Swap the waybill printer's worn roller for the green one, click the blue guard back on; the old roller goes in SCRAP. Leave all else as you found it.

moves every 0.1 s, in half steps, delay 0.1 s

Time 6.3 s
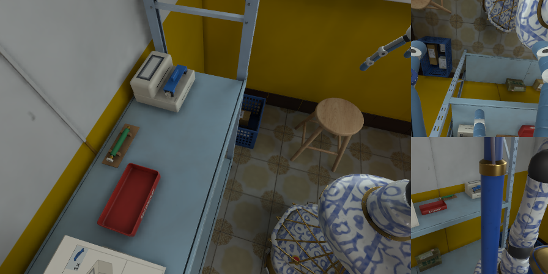C558 R622610362500600501434500425142t500418647i571541647m429541647e644556284

hold
R492502501500506500500t500506500i495497500m505497500
R477506502500514500500t500512500i490494500m510494500
R455512503500528500500t500511500i490494500m510494500
R429516505500542500500t500509499i491495499m509495499
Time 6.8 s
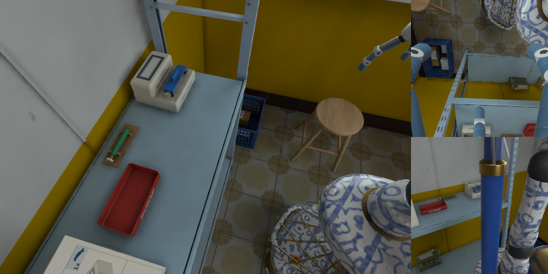C558 R618611362500600501426500432126t500429647i561535647m439535647e643556285

R408522508500554500500t500506500i491495500m509495500
R394526510500564500500t500505500i490495500m510495500
R394526510500564500500t500506500i490494500m510494500
R404524507499558502500t500507500i490494500m510494500
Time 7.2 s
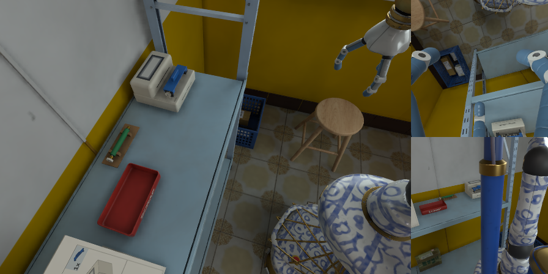C558 R597616364501600500405501470103t500437647i550529647m450529647e634556292

R427518506500544503500t500508500i490494500m510494500
R452512504502530501500t500508500i490494500m510494500
R475506502502516501500t500508500i490494500m510494500
R490502502500506503500t500508500i490494500m510494500
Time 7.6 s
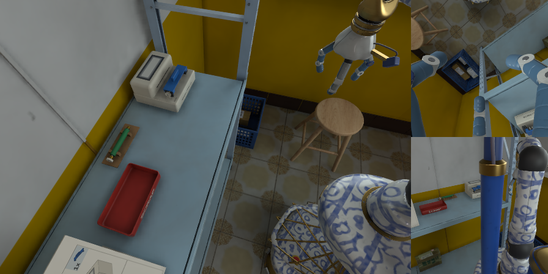C558 R585619365501600500400501494078t500447647i538522647m462522647e629556296

Rt500508500i490494500m510494500
Rt500511500i495497500m505497500
R500498500t500512500i496498500m504498500
Rt500512500
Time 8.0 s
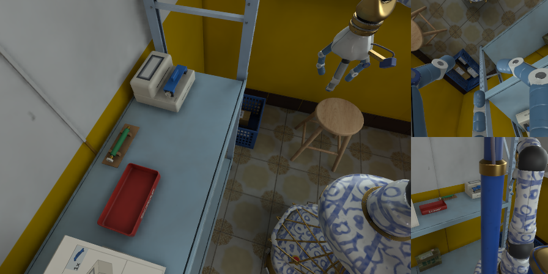C558 R585619365500600500400500494059t500457647i530517647m470517647e629556296

Rt500505499i491495498m509495498 B504499503
Rt500500499i499500500m501500500 B509497507
Rt500502500 B515494512
B521492517
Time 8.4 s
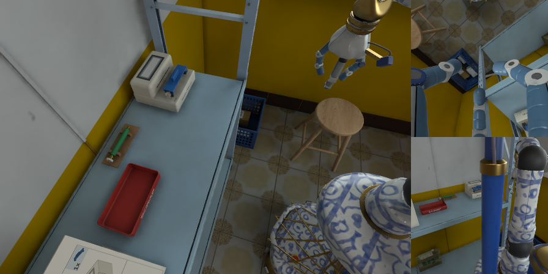C558 R582619367500600500400500492049t500464646i527516647m473516647e627556299

R500500500i502501500m498501500 B527491521
B532490524
B536488528
B540486531
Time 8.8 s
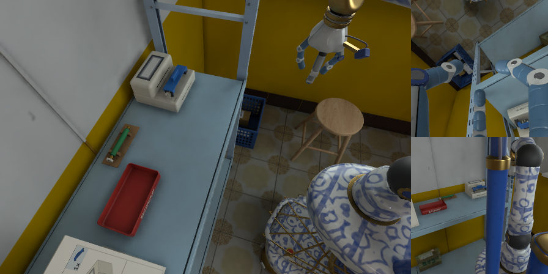C558 R571619373500600500401500486050t500467647i528517647m472517647e621556306

B543486534
B545485536
B547484537
B549484537
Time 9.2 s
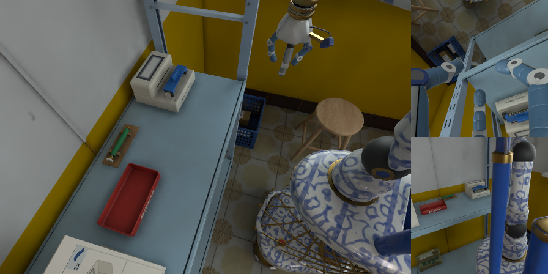C558 R551619382500600500403500476050t500467647i528517647m472517647e609556320

B549484538
B549484538
B547485536
B545486535
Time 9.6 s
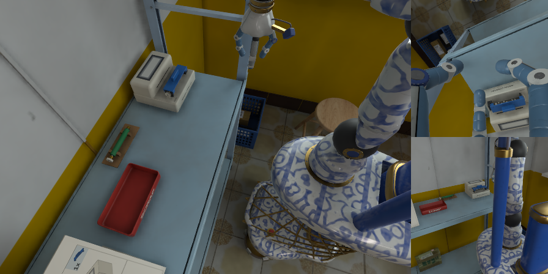C558 R527619390500600500407500465050t500467647i528517647m472517647e589556337

B542486533
B538487530
B535488527
B530490523
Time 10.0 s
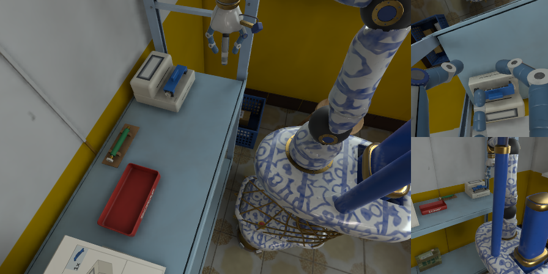C558 R508619394500600500410500456050t500467647i528517647m472517647e575556347

B525492519
B519494515
B513495510
B507497505
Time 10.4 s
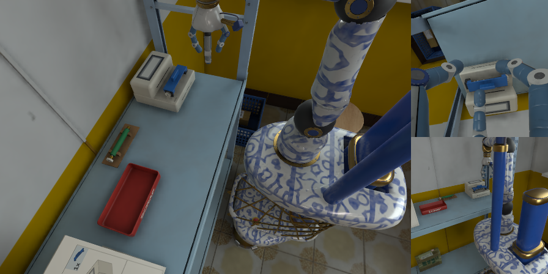C558 R499619395500600500412500452050t500467647i528517647m472517647e568556351

hold
hold
hold
hold
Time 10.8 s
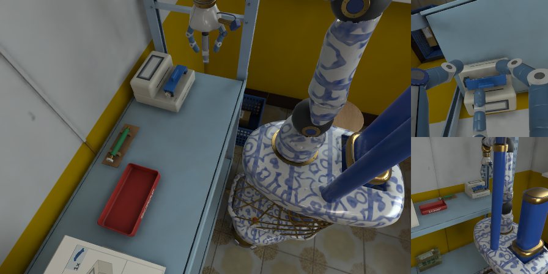C558 R498619395500600500412500452050t500467647i528517647m472517647e567556352

R489510505500510500500
R474520510500520500500
R451536518500536500500
R434550523500550500500
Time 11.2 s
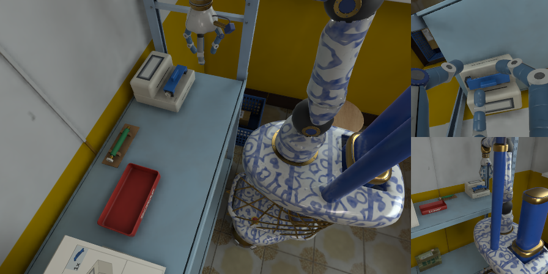C558 R492623397500600500406500465050t500467647i528517647m472517647e561557354

R416564529500564500500
R409572532502572499500
R414568532503568501500
R426558526503556501500
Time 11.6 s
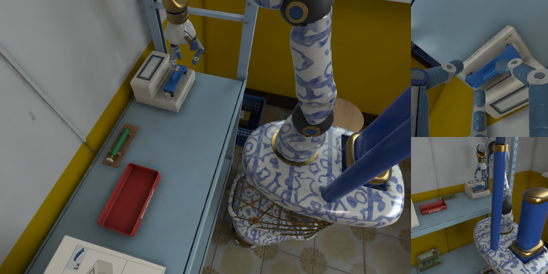C558 R474637404501600500401501512050t500467647i529517647m472517647e541563359

R446542517501542502500
R466526513502528504500
R484512507
hold
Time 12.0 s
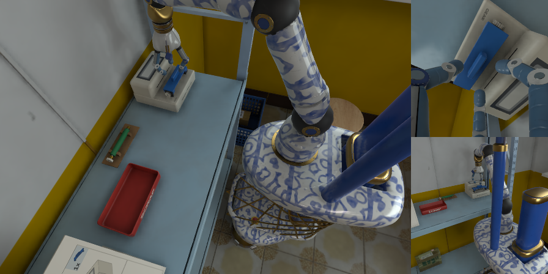C558 R466644406500600500406500534050t500467647i529517647m472517647e533568362

R500500500500500500500
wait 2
R502508499
R502518499
R500528500
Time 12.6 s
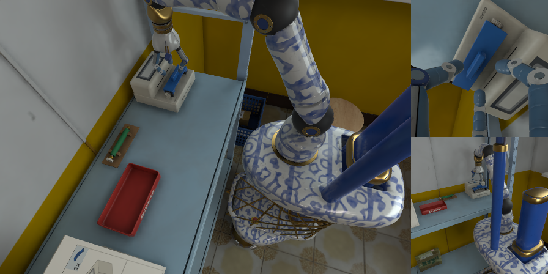C558 R466644406500600500406500534050t500467647i529517647m472517647e533568362

R500534500
R502530499
R502520499
R502510499
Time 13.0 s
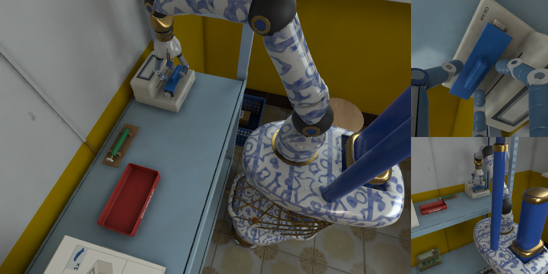C558 R466651406501600500406501534050t500467647i529517647m472517647e532569362

hold
hold
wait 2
Rt500503500i498499500m502498500
Rt500508500i493496500m507496500
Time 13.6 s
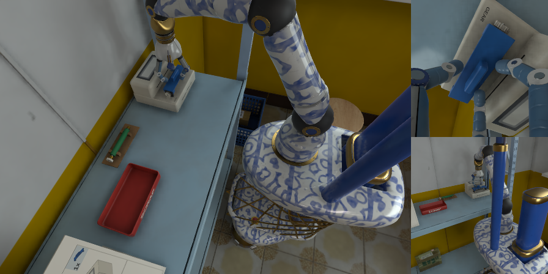C558 R467652406500600500406500534050t500467647i529517647m472517647e532569362

Rt500512500i490494500m510494500
Rt500512500i490494500m510494500
Rt500512500i489494500m511494500
Rt500504500i496498500m504498500
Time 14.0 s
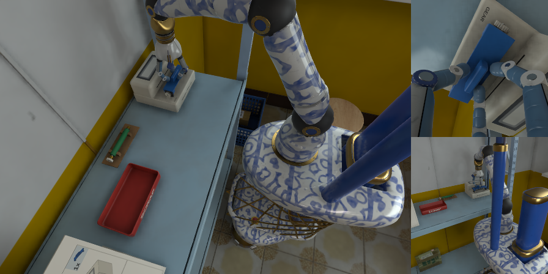C558 R467652406500600500406500534026t500480647i519511647m481511647e532569362

Rt500509496i488493494m512493494
Rt500520488i476485482m525485482
Rt500530480i466480470m534480470
Rt500531478i472481474m528480474
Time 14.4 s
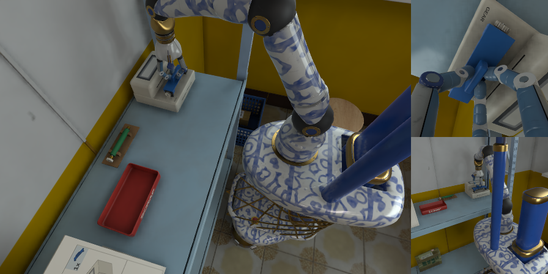C558 R467652406500600500406500534009t500485646i509507643m491508644e532569362

R501494502t500531478i476480477m524480477
R501474502i477480478m523480478
R500452500i477479478m523479478
R500448500
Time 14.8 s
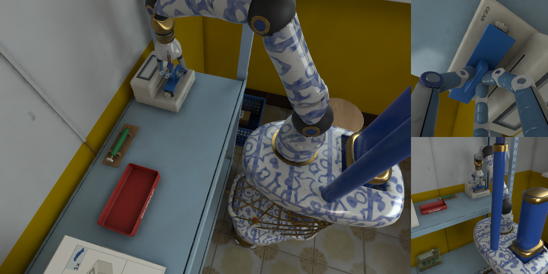C558 R467649406500600500406500534006t500486645i506507642m495507642e533568362

R500456500
R500468500i478478477m522478477
R500482500
R500492500
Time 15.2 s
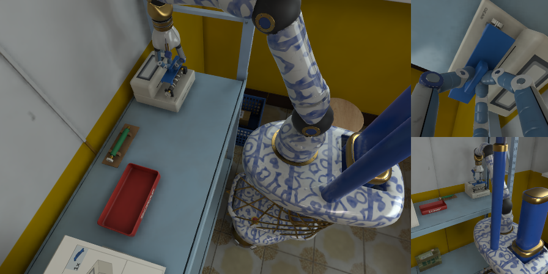C558 R467641406500600500406500534005t500485645i506507642m495507642e534567362

R500498500i479478478m521478478
hold
hold
R486500504i480477479m520477479
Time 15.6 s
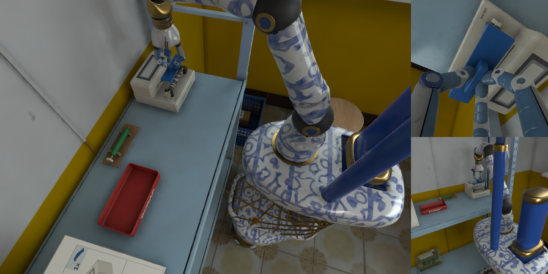C558 R467640406500600500406500534005t500485645i506507642m495507642e534567362

R471500509
R446500517501500502500
R428500521
R421504524500500504500t500532477i481477479m518477479
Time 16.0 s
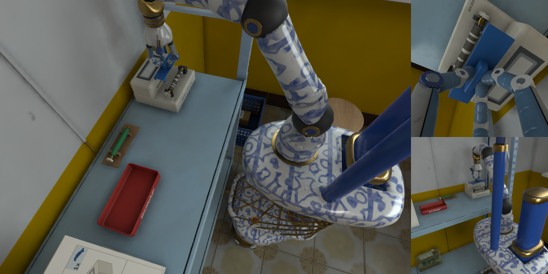C558 R456640409500600500406500534005t500485645i506507642m495507642e525574365

R425508523
R447514515i482477480m518476480
R473518508
R491512504
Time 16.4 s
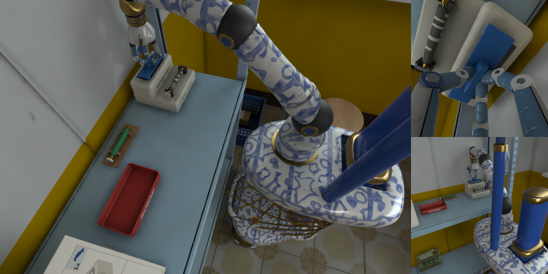C558 R445642413499600500406499534005t500485645i506507642m495507642e516584370

Ri483476481m517476481
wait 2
Rt500518490i489489492m510488492
Rt500501500i499500500m501500500
Rt500499500i501500500m499500500
Rt500499500i501500500m499500500
Rt500499499i501500499m499500499
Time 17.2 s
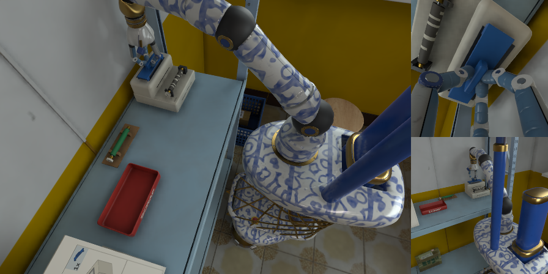C558 R445643413498600500406498534010t500482646i507508643m493508643e515585371

Rt500498499i502501499m498501499
Rt500491500i512505502m487505502
Rt500487501i518507503m481507503
Rt500491501i514505503m485505503
Rt500497501m493502502
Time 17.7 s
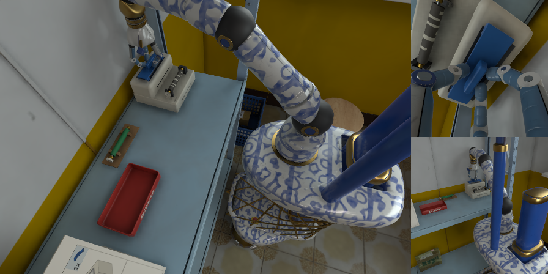C558 R445643413498600500406498534029t500474646i517512645m483512645e515585371

R500490500t500501500
R500476500i501500501
R512460497
R533450490
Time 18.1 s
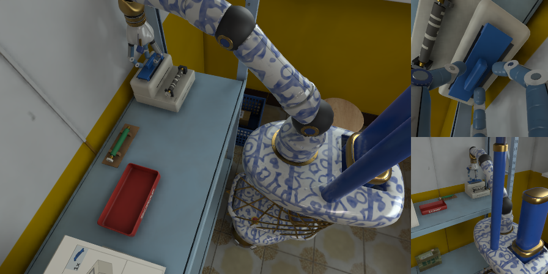C558 R445641413498600500406498534040t500471646i524514646m476514647e516585371

R560470482
R588514476501500497500
R590552475500500496500
R568572481
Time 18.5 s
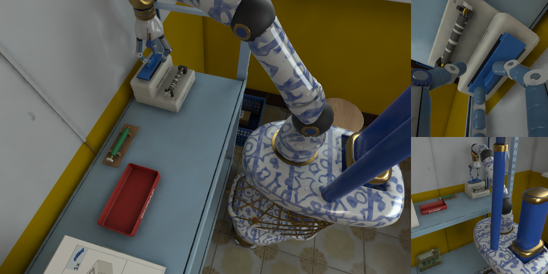C558 R456637410498600500406498534040t500472646i525514647m476514647e526573366

R537572490
R515554495
R505530498
hold
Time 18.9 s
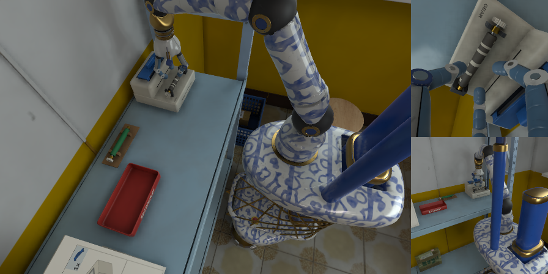C558 R466651407500600500406499534040t500472646i525514647m476514647e532569363

R500502500
hold
hold
R500514500
R500530500
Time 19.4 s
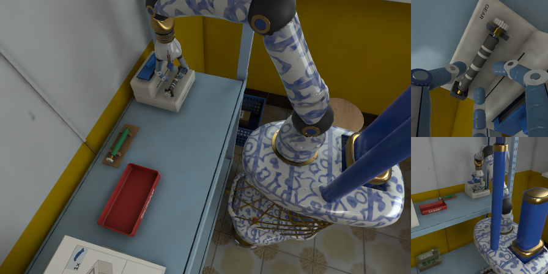C558 R466652407500600500406500534040t500472646i525514647m476514647e531569363

R500538500e486508498
R500534500
R500520500
R501506502500500500500
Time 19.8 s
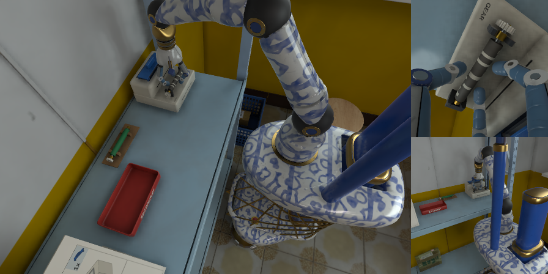C558 R466660407500600500406500534040t500472646i525514647m476514647e529570362

hold
hold
Rt500502500i498498500m502499500
Rt500508500i493496500m507496500
Rt500510500i496497500m504497500
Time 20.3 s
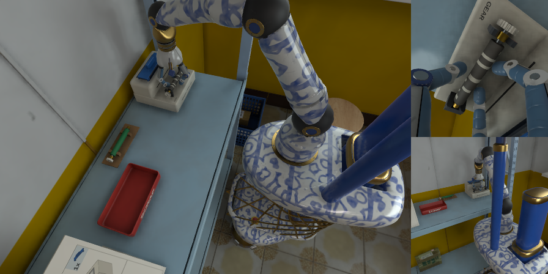C558 R466660407500600500406500534035t500474646i522513647m478513647e529570363

Rt500504500i495497500m504497500
hold
Rt500503498i495498498m505498498
Rt500507497i492496496m508495496
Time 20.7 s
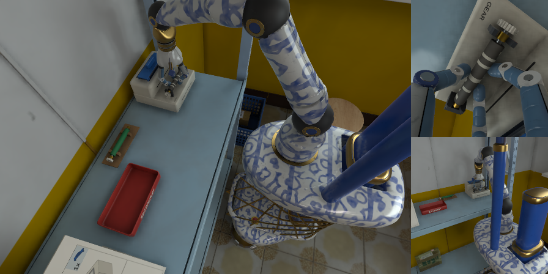C558 R466660407500600500406500534027t500478647i518510647m481511647e529570363

hold
R499496498t500507498
R499482498i497496499
R499462498
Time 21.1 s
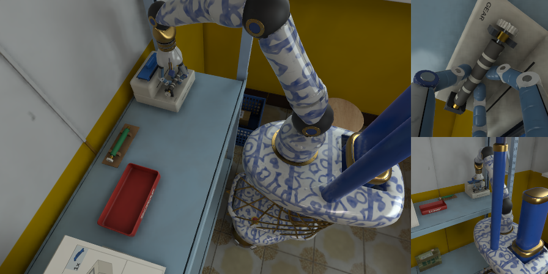C558 R466659407500600500406500534021t500479646i514510645m485509645e529570363

R498434496
R500414485
R498424446
R495450401
